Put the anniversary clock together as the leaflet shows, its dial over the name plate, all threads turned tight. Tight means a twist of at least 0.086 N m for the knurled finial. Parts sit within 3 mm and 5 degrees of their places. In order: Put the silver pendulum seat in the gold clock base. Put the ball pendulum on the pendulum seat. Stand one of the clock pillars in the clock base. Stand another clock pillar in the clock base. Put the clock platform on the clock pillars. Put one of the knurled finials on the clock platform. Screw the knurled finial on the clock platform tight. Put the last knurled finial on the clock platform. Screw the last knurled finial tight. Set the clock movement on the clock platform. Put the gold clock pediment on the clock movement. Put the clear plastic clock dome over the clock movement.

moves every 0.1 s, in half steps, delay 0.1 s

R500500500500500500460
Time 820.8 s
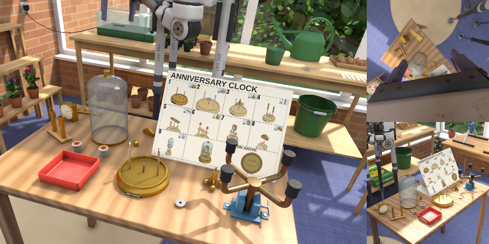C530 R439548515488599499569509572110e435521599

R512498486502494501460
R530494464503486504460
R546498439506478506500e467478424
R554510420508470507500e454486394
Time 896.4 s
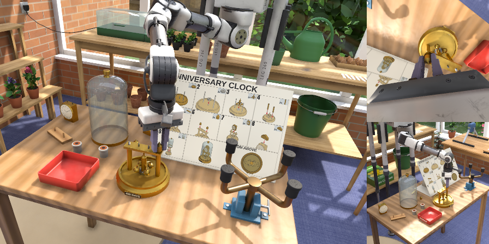C530 R489613402500600500410500457018e483534489

R497502501499500502507
hold
hold
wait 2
R500500500500494500500
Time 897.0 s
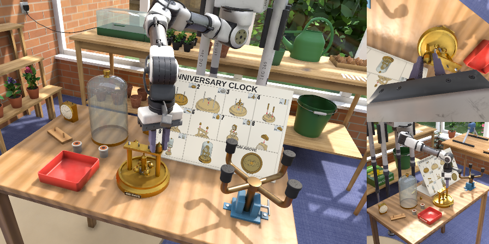C530 R489614402500600500409500458025e483533489

R500500500500458500500e499500502
R500500500502418501500
R500500500502396501500e496514500
R500502500501394498500
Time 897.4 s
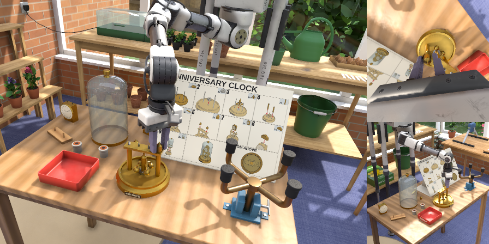C530 R489613402500600500426500433025e483534489

R500500500501394498500e494516503
R500500500502394501500
R500498500502392501500e497510501
R500502500501394498500
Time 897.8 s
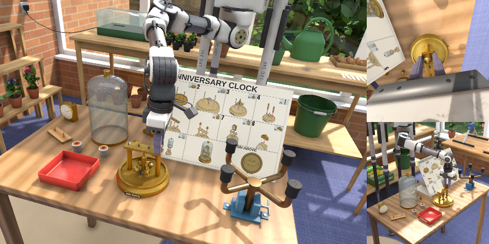C530 R489613402500600500494500400025e481538490

R500500500501394498500e496510503
R500500500500394500500
R501498498502392501500e499512497
R500500500502394501500
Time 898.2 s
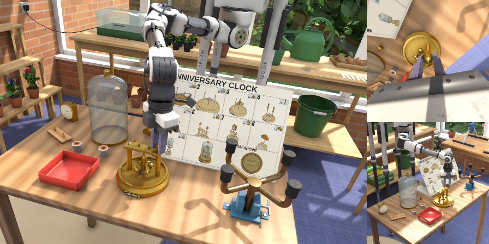C530 R489613402500600500566500424025e480540490

R500500500503394499500e499508502
R500500500501394498500
R500500500500392500500e498506499
R500502500500392500500
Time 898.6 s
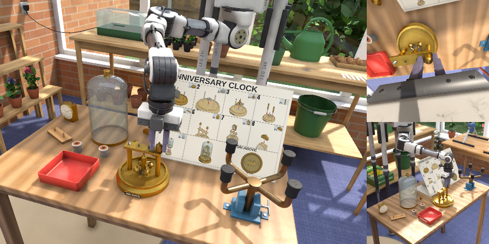C530 R489613402500600500600500492025e480543490

R500500500502394501500e500504500
R500500500502394501500
R500498500500394500500
R500500500501394498500e498510499
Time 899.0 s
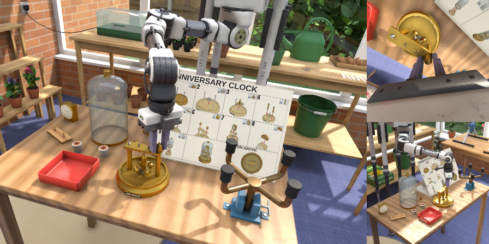C530 R489613402500600500577500564025e480544490

R500500500503394499500
R500500500502394501500e501502498
R500500500500394500500
R500500500500392500500e498504503
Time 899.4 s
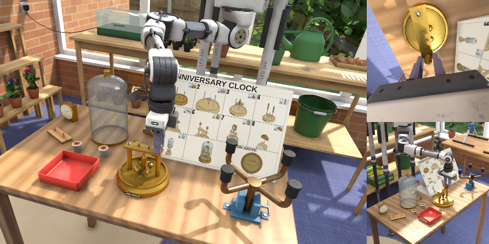C530 R489613402500600501510499599025e479546490

R500500500500392500500
R500500500500394500500e499504497
R500500500503394499500
R500500500503400499500e501506498
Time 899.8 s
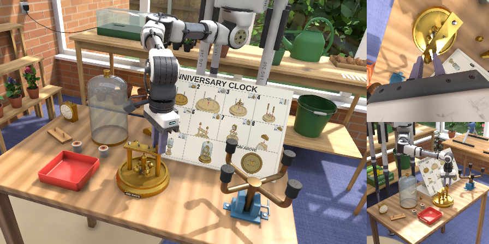C530 R489613402500600500437500578025e479548491

R500500500500436500500
hold
R500500500500496500500
R500500500500500500487
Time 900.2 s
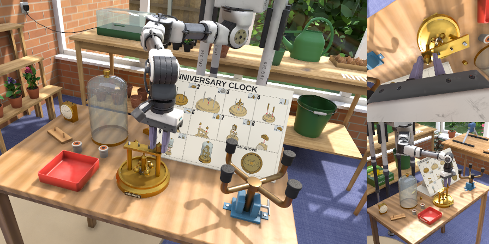C530 R489613402500600500409500540025e479548491

hold
hold
hold
hold
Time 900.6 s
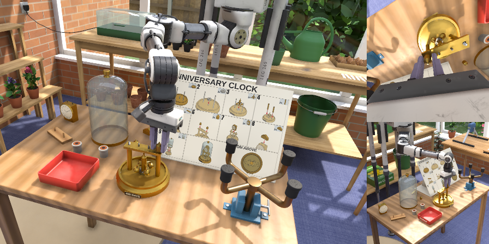C530 R489613402500600500408500540018e479549491

hold
R499500502500508500493
R499500502500544500504e501492498
R499500502500582500500
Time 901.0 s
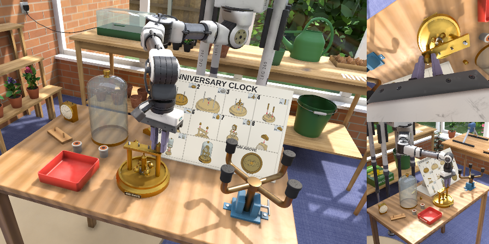C530 R489613402500600500411500545018e479549491

R499500502500602500500
R499500502500606500500e501496498
R499500502499608502500
R500500500499608502500e502488501
